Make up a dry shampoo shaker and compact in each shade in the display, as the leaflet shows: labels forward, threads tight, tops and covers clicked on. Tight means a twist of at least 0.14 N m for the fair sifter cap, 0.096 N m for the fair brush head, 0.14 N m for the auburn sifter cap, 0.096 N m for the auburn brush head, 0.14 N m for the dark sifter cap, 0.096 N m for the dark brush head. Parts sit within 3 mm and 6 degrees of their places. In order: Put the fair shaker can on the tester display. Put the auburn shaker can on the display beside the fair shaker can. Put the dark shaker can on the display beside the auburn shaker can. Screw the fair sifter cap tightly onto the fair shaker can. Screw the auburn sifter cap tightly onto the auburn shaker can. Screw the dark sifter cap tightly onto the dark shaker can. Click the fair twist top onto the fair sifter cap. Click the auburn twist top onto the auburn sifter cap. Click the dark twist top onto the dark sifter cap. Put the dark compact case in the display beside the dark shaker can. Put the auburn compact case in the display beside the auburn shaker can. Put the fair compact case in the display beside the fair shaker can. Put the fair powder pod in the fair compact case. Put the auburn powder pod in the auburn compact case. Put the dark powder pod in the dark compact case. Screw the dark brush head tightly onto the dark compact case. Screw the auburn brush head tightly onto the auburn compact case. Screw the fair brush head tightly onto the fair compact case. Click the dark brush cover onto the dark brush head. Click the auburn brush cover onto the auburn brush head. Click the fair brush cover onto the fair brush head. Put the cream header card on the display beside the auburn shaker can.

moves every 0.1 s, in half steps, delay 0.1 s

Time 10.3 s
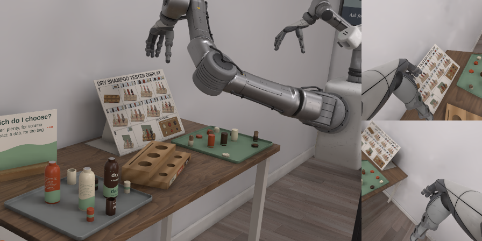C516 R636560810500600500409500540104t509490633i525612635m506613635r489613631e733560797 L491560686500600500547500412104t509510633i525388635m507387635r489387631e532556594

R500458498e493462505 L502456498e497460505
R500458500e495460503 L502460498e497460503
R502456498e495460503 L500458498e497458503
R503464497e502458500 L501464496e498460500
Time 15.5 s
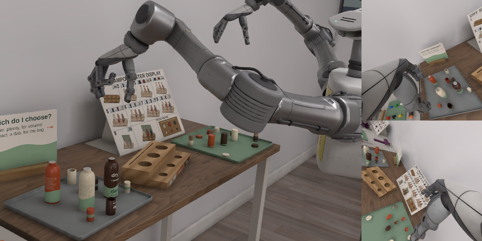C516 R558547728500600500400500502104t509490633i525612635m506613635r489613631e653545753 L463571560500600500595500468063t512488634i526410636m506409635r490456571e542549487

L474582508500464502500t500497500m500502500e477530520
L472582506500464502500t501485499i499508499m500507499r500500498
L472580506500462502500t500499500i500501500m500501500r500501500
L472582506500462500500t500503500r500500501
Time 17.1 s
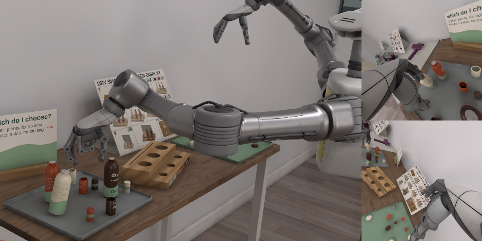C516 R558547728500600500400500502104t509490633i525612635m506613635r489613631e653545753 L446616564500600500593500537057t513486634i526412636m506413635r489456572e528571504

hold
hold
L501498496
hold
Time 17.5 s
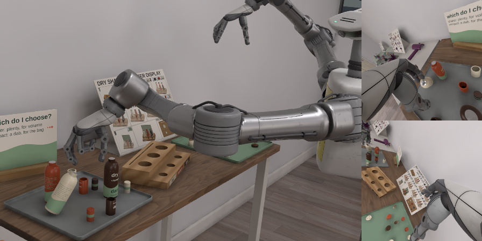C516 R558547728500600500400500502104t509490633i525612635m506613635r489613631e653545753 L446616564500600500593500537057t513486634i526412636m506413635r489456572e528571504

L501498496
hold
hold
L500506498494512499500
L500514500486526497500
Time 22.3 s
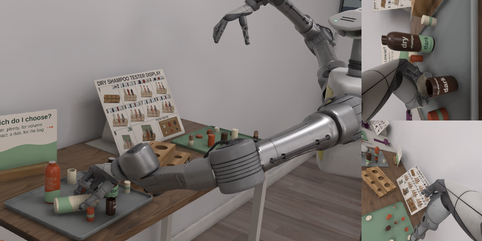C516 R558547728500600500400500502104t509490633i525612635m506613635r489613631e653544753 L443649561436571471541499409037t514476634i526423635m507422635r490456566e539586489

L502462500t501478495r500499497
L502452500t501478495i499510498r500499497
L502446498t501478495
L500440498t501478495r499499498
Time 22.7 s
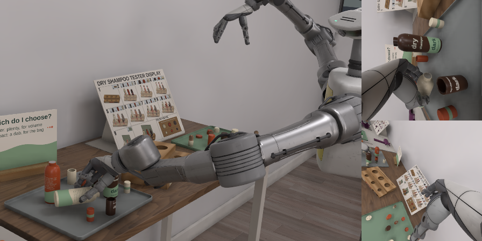C516 R558547728500600500400500502104t509490633i525612635m506613635r489613631e654544753 L443642562435571471541500409037t514476634i526423635m507423635r489455562e539581488

Re494504501 L502436500t501478494e496452499
L503424507503500495500t501478494r500499499e497440505
L501414513507500489500t501478494r500499500e493426511
L501420531509500477500t501478494e484426527
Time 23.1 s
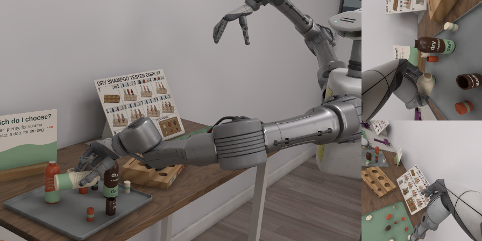C516 R558548728500600500400500502104t509490633i525612635m506613635r489613631e653544753 L443629562436572471541500409037t514476634i526423635m507422635r489454560e539571488

Re491504502 L502436548513500468500t501478494e474428543
L505458562516500463500t501478494i498511497
L503472568516500463500t501478494
L504484573516500463500t501478494
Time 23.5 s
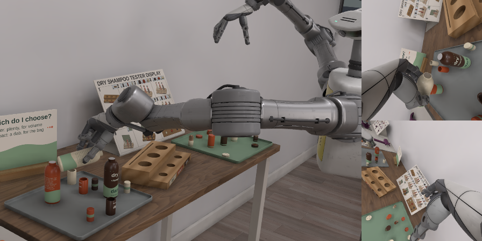C516 R558547728500600500400500502104t509490633i525612635m506613635r489613631e653545753 L443616571452585479541500409037t514476634i526423635m507422635r489453560e535556495

L506490573516500463500t501478495
L511494572516502463500t501478494
L515494571516502463500t501478494
L524494569516500463500t501478494
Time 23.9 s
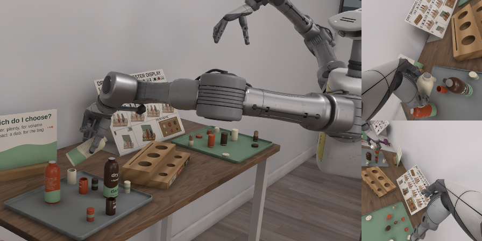C516 R558547728500600500400500502104t509490633i525612635m506613635r489613631e653545753 L445615587476597490540500408037t514476634i526423635m507423635r489453560e528553508

L530496566515500462500t501478494
L538498560516500463500t501478494e480514551
L543498555516500463500t501478494
L546496549516502463500t501478494
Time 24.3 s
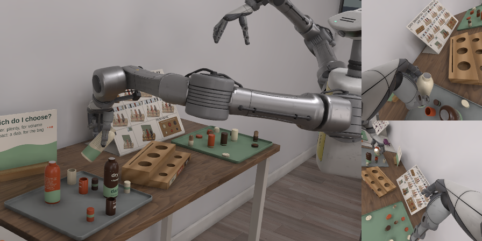C516 R558548728500600500400500502104t509490633i525612635m506613635r489613631e653545753 L452615602503600501539500408037t514476634i526423635m507423635r489453560e524556519

L551498546515502462500t501478494
L556502543515500462500t501478494
L557502539516500463500t501478494
L557502539516500463500t501478494
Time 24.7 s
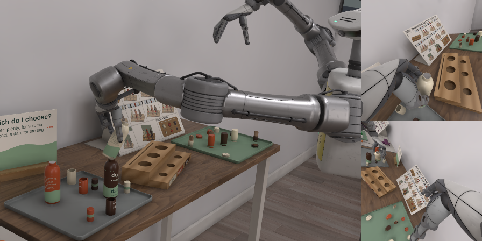C516 R558548728500600500400500502104t509490633i525612635m506613635r489613631e653544753 L463615613530595512539499408037t514476634i526423635m507423635r489453560e521560525

L557504539515500462500t501478494e493532523
L556508541515502462500t501478494e494534527
Re491506502 L555514537514502464500t501478494e495540523
L539522527512500472500t501478494e494540517
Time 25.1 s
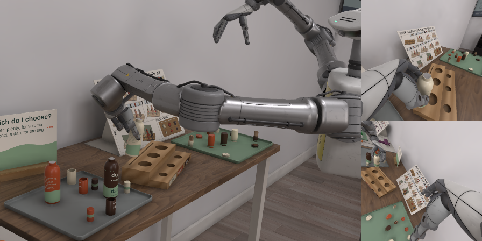C516 R558547728500600500400500502104t509490633i525612635m506613635r489613631e653545753 L476615622553582521538499407037t514476634i526423635m507423635r489453560e520566528

L522524513508500483500t501478494i499510498
L512522503504500491500t501478494
L508514502t501478494
L504506501502500498500t501478494
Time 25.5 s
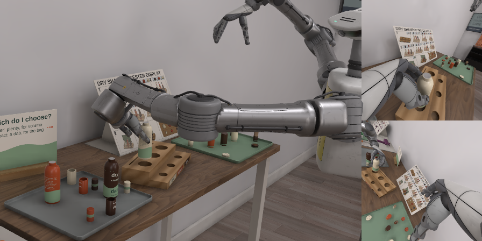C516 R558548728500600500400500502104t509490633i525612635m506613635r489613631e654544753 L482620627565572526537500407037t514476634i526423635m507423635r489453560e520572530

L504502499t501478494
L503500497500500498500t501478494
Lt501478494
Lt501478494
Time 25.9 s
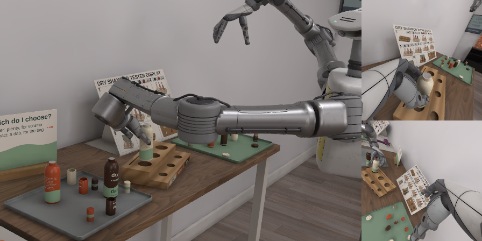C516 R558548728500600500400500502104t509490633i525612635m506613635r489613631e654544753 L482621627565571526537500407037t514476634i526423635m507422635r489453560e520573530

L502498498t501478494
Lt501478494
Lt501478494
L503500497500500502500t501478494
L503508497499500506500t501478494
L503516495498500510500t501478494
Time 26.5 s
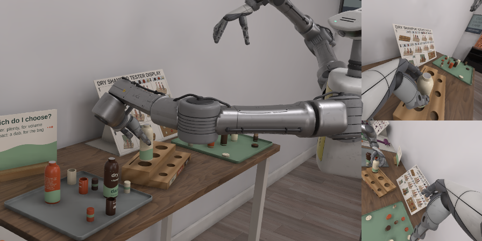C516 R558548728500600500400500502104t509490633i525612635m506613635r489613631e654544753 L482621627565571526537500407037t514476634i526423635m507422635r489453560e520573530

L503518497496500507500t501478494
L503518497t501478494
L502522498500500502500t501478494
L502524498t501478494
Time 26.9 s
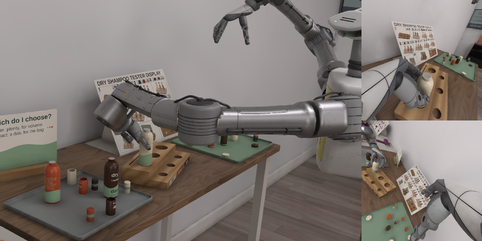C516 R558547728500600500400500502104t509490633i525612635m506613635r489613631e654544753 L482626627562574525537499407037t514476634i526423635m507422635r489453560e520574530

L502520498t501478494
L503516497t501478494
L503512497t501478494
L502506498t501478494
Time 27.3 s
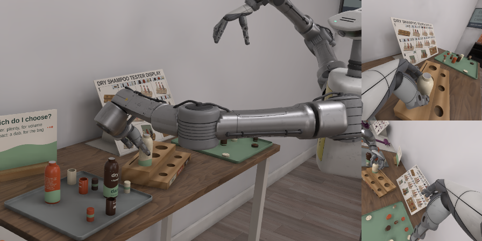C516 R558548728500600500400500502104t509490633i525612635m506613635r489613631e654544753 L482630627562575525537500407037t514476634i526423635m507422635r489453560e520577530

Lt500478494
Lt500478494
Lt500478494
Lt500478494
Lt500483496i499508499m500508498
Lt500494499i500503499m500503499
Lt500501500i500499500m500499500
hold
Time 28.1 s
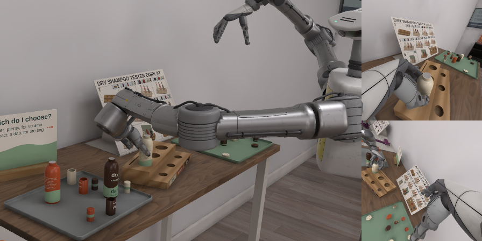C516 R558547728500600500400500502104t509490633i525612635m506613635r489613631e653544753 L482630627562575525537500407038t514476634i526422635m507422635r489453560e520578530

Li500499500m500499500
Lt500501500i500499500m500499500
Lt500502500i500497500m500497500
Lt499507500i500494500m500493500r500501503
Lt499508500i499492500m500492500r500501506
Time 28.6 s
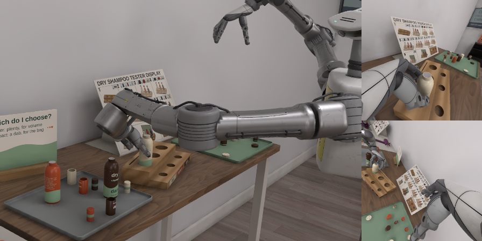C516 R558548728500600500400500502104t509490633i525612635m506613635r489613631e653544753 L482631627562575525537500407042t514478634i526420635m507420635r489453560e520578530

L503496497498500508500m500495500
L504496499494500519500r500501506e499472494
L506492499490498528500r500501505
L508490500486498536500r500502504
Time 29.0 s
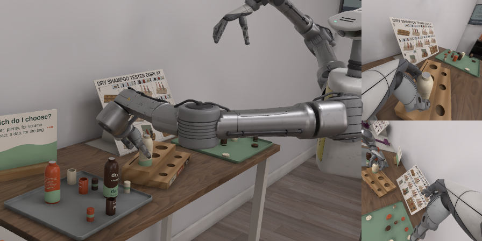C516 R558548728500600500400500502104t509490633i525612635m506613635r489613631e654544753 L482631627557579523537500407057t513486634i525412635m507413635r489455567e520575529

L510492500484496537500
L510494500484494537500r500501501
L508494500484492535500
L508494500486488534500
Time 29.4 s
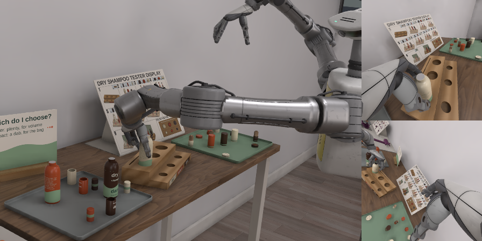C516 R558547728500600500400500502104t509490633i525612635m506613635r489613631e653544753 L483630627535593515540499408058t513486634i525412635m507413635r489457571e521562525

L508494500487484530500
L508494500488480526500e509436516
L508496500487476520500e505462513
L508498500490472516500e501492506
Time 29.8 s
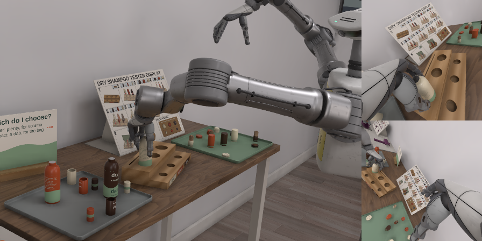C516 R558547728500600500400500502104t509490633i525612635m506613635r489613631e653544753 L483630627513599507550500413058t513486634i525412635m507413635r489457571e523548526

L504498499491466512500e495516503
L502496498493462511500
L502496500496458507500
L504498499497456505500
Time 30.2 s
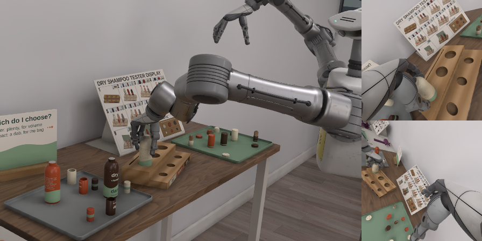C516 R558547728500600500400500502104t509490633i525612635m506613635r489613631e653544753 L483629627503600502569499427058t513486634i525412635m507413635r489457571e523548527

L504498501497458503500e494504527
L502498498498462502500
L500498498498468500500
L502498498500476500500
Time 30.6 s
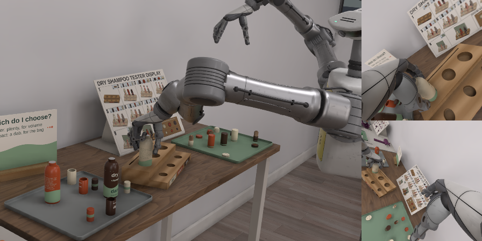C516 R558548728500600500400500502104t509490633i525612635m506613635r489613631e653545753 L483629627500600500587500451058t513486634i525412635m507413635r489457571e522550530

L501498496500488500500
hold
hold
L502498498
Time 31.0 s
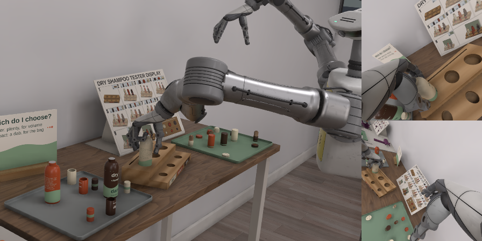C516 R558547728500600500400500502104t509490633i525612635m506613635r489613631e653545753 L483629627500600500592500461058t513486634i525412635m507413635r489457571e521550532

Lt500498500i500502500m500502500
L500496498t501495500i500505500m500505500
L498494498t501491500i500508500m500508500
Lt502490500i500510500m500510500
Lt500499500i500501500m500501500
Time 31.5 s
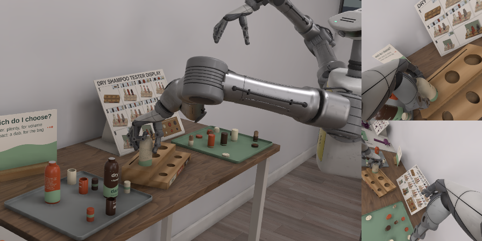C516 R558548728500600500400500502104t509490633i525612635m506613635r489613631e653545753 L483629627500600500592500461045t514480634i525418635m507419635r489457571e521550532

Lt500494499i500503499m500503499r500500499
Lt501486497i499506499m500506498r500500497
Lt502477495i499512498m499512497
Lt501479495r500500497
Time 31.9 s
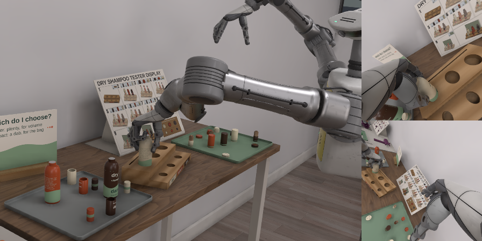C516 R558548728500600500400500502104t509490633i525612635m506613635r489613631e653545753 L483629627500600500592500461038t514476634i525422635m507422635r489457569e521550532

Lt501479495i499512498m499512497r500500497
L500498498500504500500t501478495m500511497r500500497
L500498498500518500500t501478495r500499497
L502498498500536500500t501478495r500499497
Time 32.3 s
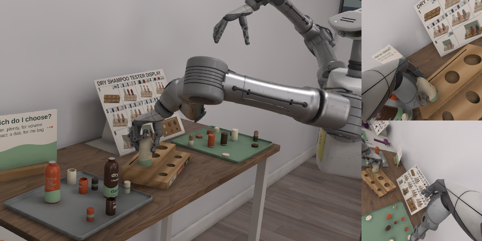C516 R558548728500600500400500502104t509490633i525612635m506613635r489613631e653545753 L483628628500600500591500459037t514476634i526423635m506423635r489457565e521550532

L503500497500552500500t501478495r500499497e505496479
L501500496500562500500t501478494r500499497
L500500498500568500500t501478494e508474493
L502500498500568498500t501478494r500499498
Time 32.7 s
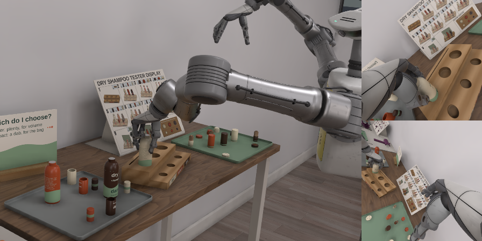C516 R558547728500600500400500502104t509490633i525612635m506613635r489613631e653544753 L483629628500600499569500427036t514476634i526423635m506423635r489455562e522548528

L502500498500566498500t501478495r500498499
L500500498500562500500t501478495e500484520
L498500500500562500500t501478494e489538506
L500500498500566500500t501478494
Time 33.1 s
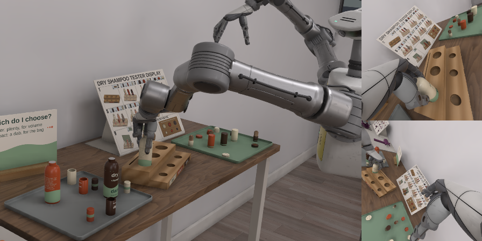C516 R558548728500600500400500502104t509490633i525612635m506613635r489613631e653544753 L483628628499600499529499404036t514476634i526423635m506423635r489453560e524541530

L504500499500570498500t501478494
L504498499500570498500t501478494
L504498499500570498500t501478494
L504500499500568500500t501478495e486548554
